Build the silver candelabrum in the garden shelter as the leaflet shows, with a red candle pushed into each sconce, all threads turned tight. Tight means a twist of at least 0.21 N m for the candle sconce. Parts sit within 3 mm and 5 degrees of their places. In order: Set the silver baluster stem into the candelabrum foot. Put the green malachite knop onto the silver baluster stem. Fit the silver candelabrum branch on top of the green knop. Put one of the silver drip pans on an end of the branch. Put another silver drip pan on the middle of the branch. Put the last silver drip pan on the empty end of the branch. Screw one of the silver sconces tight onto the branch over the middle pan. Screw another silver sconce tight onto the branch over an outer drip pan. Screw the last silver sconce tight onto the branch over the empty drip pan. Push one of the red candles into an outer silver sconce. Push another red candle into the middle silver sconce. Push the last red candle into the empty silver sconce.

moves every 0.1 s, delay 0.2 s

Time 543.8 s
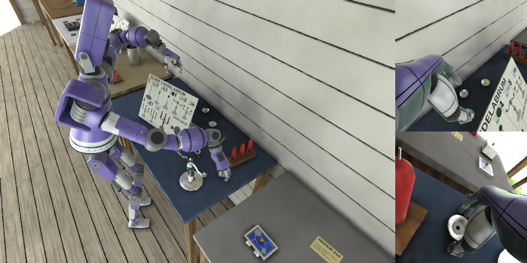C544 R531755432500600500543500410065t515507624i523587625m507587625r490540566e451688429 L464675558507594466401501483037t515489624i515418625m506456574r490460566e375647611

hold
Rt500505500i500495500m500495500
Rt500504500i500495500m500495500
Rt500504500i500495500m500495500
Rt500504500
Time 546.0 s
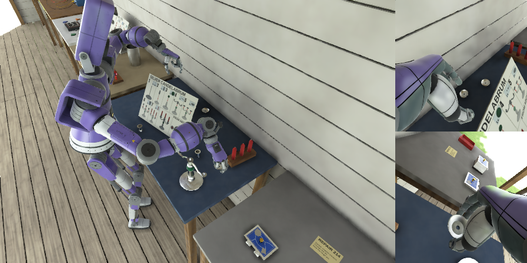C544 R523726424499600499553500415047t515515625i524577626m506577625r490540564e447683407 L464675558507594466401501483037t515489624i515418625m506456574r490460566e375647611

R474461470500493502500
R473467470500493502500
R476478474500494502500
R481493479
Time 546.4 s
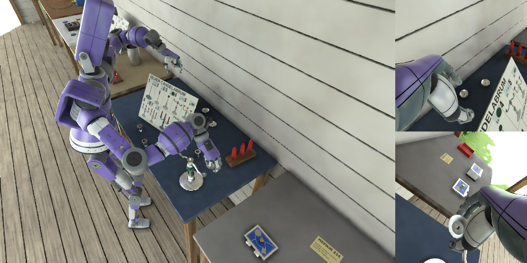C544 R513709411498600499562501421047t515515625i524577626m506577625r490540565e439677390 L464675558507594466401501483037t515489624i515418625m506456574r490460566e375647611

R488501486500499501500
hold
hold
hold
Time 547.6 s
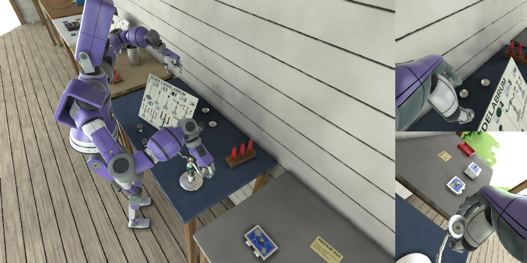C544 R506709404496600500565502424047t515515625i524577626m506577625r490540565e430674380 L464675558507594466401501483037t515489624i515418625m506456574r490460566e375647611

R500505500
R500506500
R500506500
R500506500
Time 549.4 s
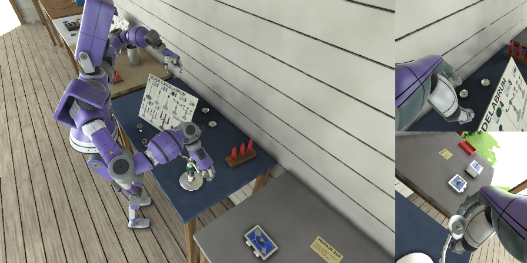C544 R506714403496600500565502424055t515511625i524581626m506581625r490540565e430676380 L464675558507594466401501483037t515489624i515418625m506456574r490460566e375647611

Ri500501500
hold
R500499500
R500492500
R500483501
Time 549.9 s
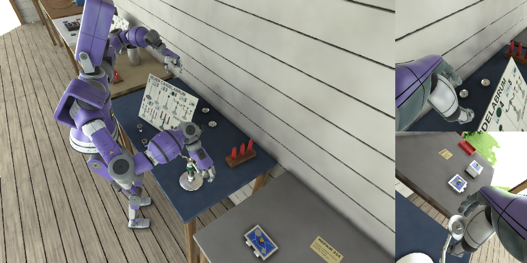C544 R506713403496600500565502424066t515506625i524588626m507587625r490540566e430676380 L464675558507594466401501483037t515489624i515418625m506456574r490460566e375647611

R503481513500498500500
R507486529500496499500e517498514
R511495541500494499500e521502520
R513504548500493499500e522506526
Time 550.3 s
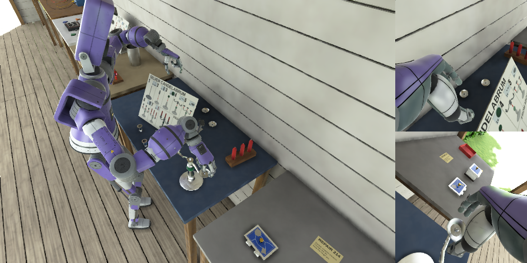C544 R507707407496600500567502425066t515506625i524588626m507587625r490540566e431675381 L464675558507594467401501483037t515489624i515418625m506456574r490460566e375647611

R513511549500492499500
R513512546500492499500
R510513536500494499500
R507513528
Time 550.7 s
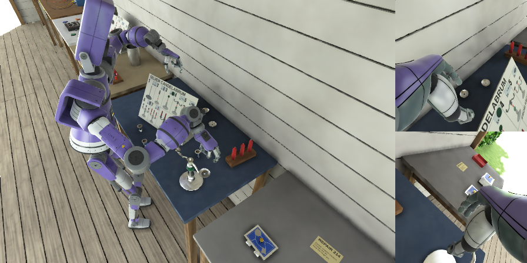C544 R512709427498600499574501433066t515506625i524588626m507587625r490540566e440677391 L465675558507594467401501483037t515489624i515418625m506456574r490460566e375647611

R504509515
hold
R500500500
hold
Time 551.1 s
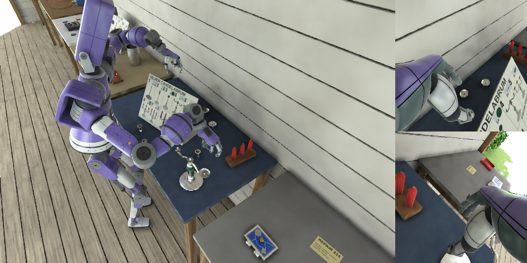C544 R515714438499600499577500436066t515506625i524588626m507587625r490540566e445680400 L465675558507594467401501483037t515489624i515418625m506456574r490460566e375647611

hold
B500498506
B501495518
B503491533
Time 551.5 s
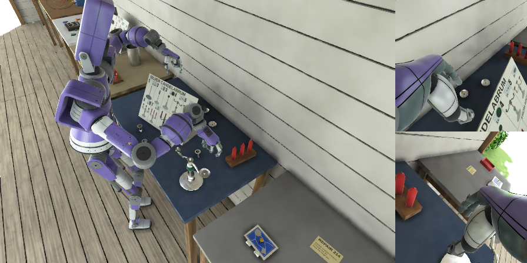C544 R515714438499600499577500436066t515506625i524588626m507587625r490540566e445680400 L464675558507594466401501483037t515489624i515418625m506456574r490460566e375647611

B504487546
B505484558
B505482564
B506480571
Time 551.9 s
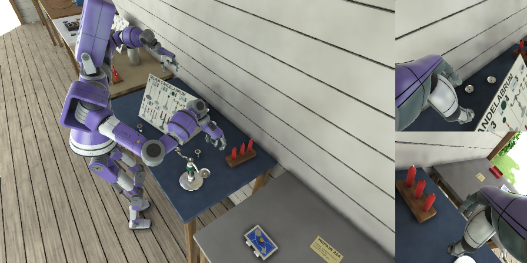C544 R521714449499600499583500445066t515506625i524588626m507587625r490540566e453680403 L457675563511594467404501472037t515489624i515418625m506456574r490460566e365647607

B507480573
B506481571
B506482566
B505483559
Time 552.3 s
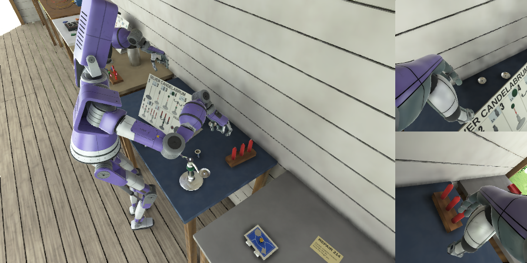C544 R529714473499600499593500464066t515506625i524588626m507587625r490540566e472680413 L442675571517594471412501452037t515489624i515418625m506456574r490460566e343647594

B504486550
R500500500 B503490538
B502494523
B500498509
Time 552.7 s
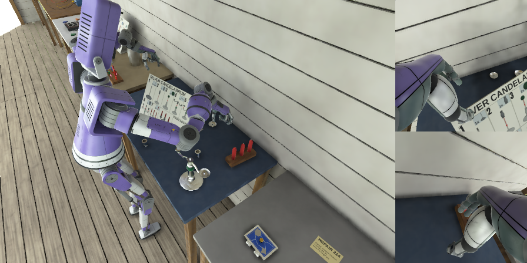C544 R531714492499600499598500480066t515506625i524588626m507587625r490540566e486680425 L430675574522594474421501438037t515489624i515418625m506456574r490460566e327647580

hold
hold
hold
hold
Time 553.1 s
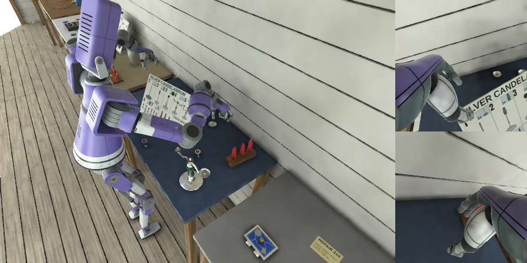C544 R531714496499600499599500483066t515506625i524588626m507587625r490540566e489680428 L427675575523594474423501436037t515489624i515418625m506456574r490460566e323647576

R508498503500497500500
R515497505501493500500
R517503507502488500500
R517512507502484500500
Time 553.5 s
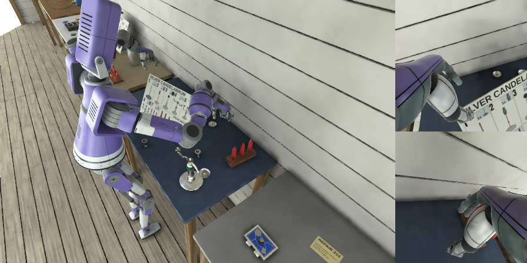C544 R533713497499600499599500486066t515506625i524588626m507587625r490540566e489680429 L427675575523594474423501436037t515489624i515418625m506456574r490460566e323647576

R515517506502481499500
R513517507503480499500
R511518508503481500500
R510520509503481500500
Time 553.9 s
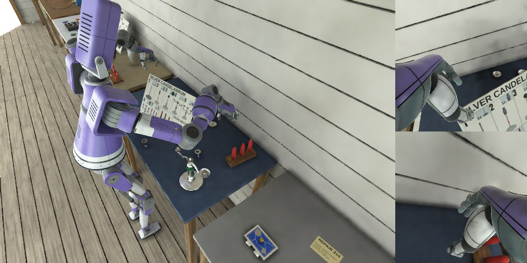C544 R540718500500600501599500511066t515506625i524588626m506587625r490540566e489680426 L427675575523594474423501436037t515489624i515418625m506456574r490460566e323647576

R508520510503481500500
R507520510503480501500
R504520511502480501500
R501520513502481501500
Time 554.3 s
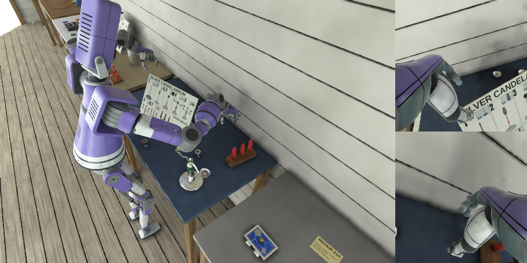C544 R544726504498600504592500538066t515506625i524588626m506587625r490540566e488682425 L427675575523594474423501436037t515489624i515418625m506456574r490460566e323647576

R498519514503481501500
R496518515503480501500
R493515515502481501500
R490513517502481501500
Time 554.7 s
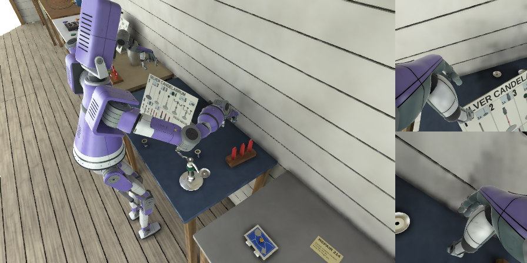C544 R544735510494600506577500564066t515506625i524588626m506587625r490540566e488683427 L427675575523594474423501436037t515489624i515418625m506456574r490460566e323647576

R489511516502481501500
R487510516502481502500
R485508516501481502500
R483507516501481502500
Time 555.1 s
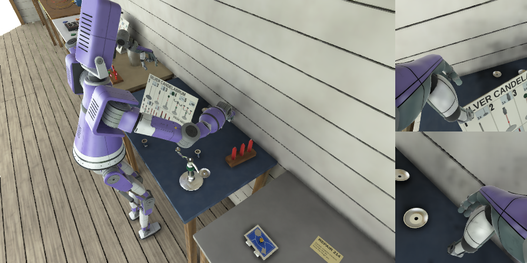C544 R539740517490599507556500583066t515506625i524588626m506587625r490540566e487685433 L427675575523594474423501436037t515489624i515418625m506456574r490460566e323647576

R481505517501483501500
R478503519500486501500
R477502519500492501500e498500509
R479501517
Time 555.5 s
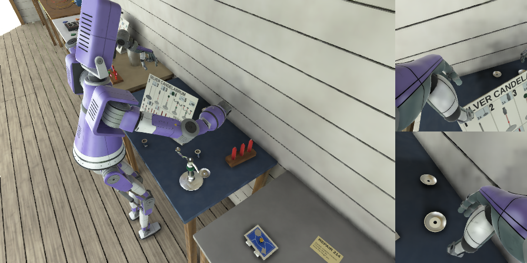C544 R531743524486599505532500595066t515506625i524588626m506587625r490540566e486686442 L427675575523594474423501436037t515489624i515418625m506456574r490460566e323647576

R487501509
R495500503
R500500500
hold
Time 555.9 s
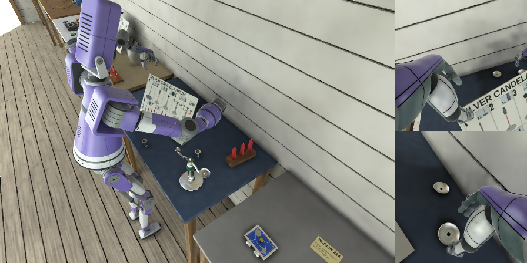C544 R524743530485599504527500596066t515506625i524588626m506587625r490540566e485686444 L427675575523594474423501436037t515489624i515418625m506456574r490460566e323647576

R500501500
R499507500
R498514500
R498519501
R497521501
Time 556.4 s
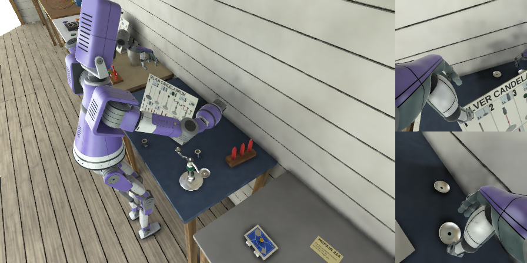C544 R524745530485599504528500596066t515506625i524588626m506587625r490540566e484687444 L427675575523594474423501436037t515489624i515418625m506456574r490460566e323647576

R497518501
R498513501
R499507500
hold
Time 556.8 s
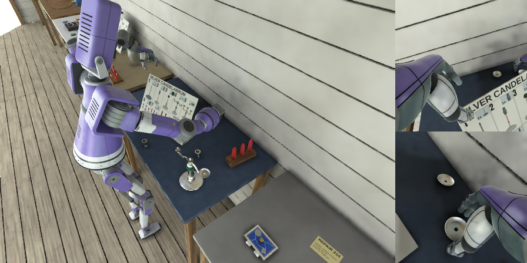C544 R523753530485599504527500596066t515506625i524588626m506587625r490540566e482690447 L427675575523594474423501436037t515489624i515418625m506456574r490460566e323647576

hold
R500500500
Rt500501500i500499500m500497500
Rt500507500i500493500m500495500
Rt500510500i500490500m500495500
Ri500496500m500495500
